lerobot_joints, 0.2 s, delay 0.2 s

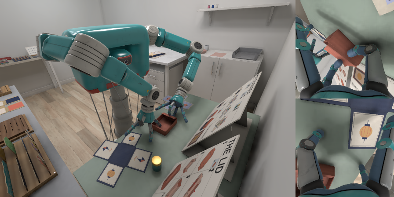R joints 96 15 -116 94 96 -59 -76, 353 -64 15, -4 -21 -98, -98 19 0, 113, tips 0 -64 123, 96 0 109, 0 63 123, -97 0 107. L joints 49 58 -85 110 98 -10 -44, 379 103 33, 18 -81 -56, -11 55 -83, 20, tips 0 17 112, 95 0 109, 0 -16 111, -91 0 113. Torso joints 460. Base. Camera 760 -350 508, -67 53 -52, 65 76 -5
{"right_j1.pos": 96.3, "right_j2.pos": 14.6, "right_j3.pos": -115.7, "right_j4.pos": 94.0, "right_j5.pos": 95.9, "right_j6.pos": -58.6, "right_j7.pos": -75.7, "right_grip.pos": 90, "right_thumb_x.pos": 0.0, "right_thumb_y.pos": -63.8, "right_thumb_z.pos": 123.2, "right_index_x.pos": 95.7, "right_index_y.pos": 0.0, "right_index_z.pos": 109.1, "right_middle_x.pos": 0.0, "right_middle_y.pos": 63.1, "right_middle_z.pos": 123.2, "right_ring_x.pos": -97.3, "right_ring_y.pos": 0.0, "right_ring_z.pos": 107.3, "left_j1.pos": 48.9, "left_j2.pos": 57.8, "left_j3.pos": -85.3, "left_j4.pos": 109.9, "left_j5.pos": 97.7, "left_j6.pos": -9.8, "left_j7.pos": -44.5, "left_grip.pos": 15, "left_thumb_x.pos": 0.0, "left_thumb_y.pos": 16.7, "left_thumb_z.pos": 111.6, "left_index_x.pos": 95.5, "left_index_y.pos": 0.0, "left_index_z.pos": 109.1, "left_middle_x.pos": 0.0, "left_middle_y.pos": -16.3, "left_middle_z.pos": 111.3, "left_ring_x.pos": -91.5, "left_ring_y.pos": 0.0, "left_ring_z.pos": 112.7, "t1.pos": 459.7, "forward.pos": 0.0, "left.pos": 0.0, "turn_left.pos": 0.0}

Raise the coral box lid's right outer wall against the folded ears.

{"right_j1.pos": 96.2, "right_j2.pos": 14.7, "right_j3.pos": -115.6, "right_j4.pos": 94.0, "right_j5.pos": 95.9, "right_j6.pos": -58.7, "right_j7.pos": -75.7, "right_grip.pos": 90, "right_thumb_x.pos": 0.0, "right_thumb_y.pos": -63.5, "right_thumb_z.pos": 123.1, "right_index_x.pos": 96.7, "right_index_y.pos": 0.0, "right_index_z.pos": 108.5, "right_middle_x.pos": 0.0, "right_middle_y.pos": 63.4, "right_middle_z.pos": 123.0, "right_ring_x.pos": -78.3, "right_ring_y.pos": 0.0, "right_ring_z.pos": 121.4, "left_j1.pos": 48.7, "left_j2.pos": 57.3, "left_j3.pos": -83.5, "left_j4.pos": 108.9, "left_j5.pos": 100.4, "left_j6.pos": -13.1, "left_j7.pos": -47.3, "left_grip.pos": 16, "left_thumb_x.pos": 0.0, "left_thumb_y.pos": 17.3, "left_thumb_z.pos": 112.4, "left_index_x.pos": 96.0, "left_index_y.pos": 0.0, "left_index_z.pos": 108.6, "left_middle_x.pos": 0.0, "left_middle_y.pos": -16.6, "left_middle_z.pos": 111.7, "left_ring_x.pos": -95.7, "left_ring_y.pos": 0.0, "left_ring_z.pos": 108.8, "t1.pos": 459.3, "forward.pos": 0.0, "left.pos": 0.0, "turn_left.pos": 0.0}
